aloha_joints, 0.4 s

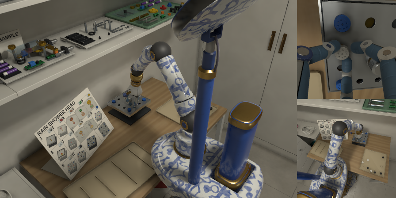R joints 11 37 -7 100 17 39 -3, 548 -115 109, 12 8 -99, 89 -45 7, 22, tips 0 -20 147, 14 8 145, -18 11 146. Torso joints 578. Base. Camera -408 829 1118, 53 -61 -59, -76 -65 -2
[0.198, 0.637, -0.119, 1.751, 0.292, 0.683, -0.045, 0.15, 0.000, -0.020, 0.147, 0.014, 0.008, 0.145, -0.018, 0.011, 0.146, 0.578, 0.000, 0.000, 0.000]

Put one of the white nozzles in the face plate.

[0.200, 0.646, -0.116, 1.753, 0.295, 0.671, -0.049, 0.05, 0.000, -0.016, 0.146, 0.014, 0.008, 0.145, -0.015, 0.007, 0.145, 0.578, 0.000, 0.000, 0.000]
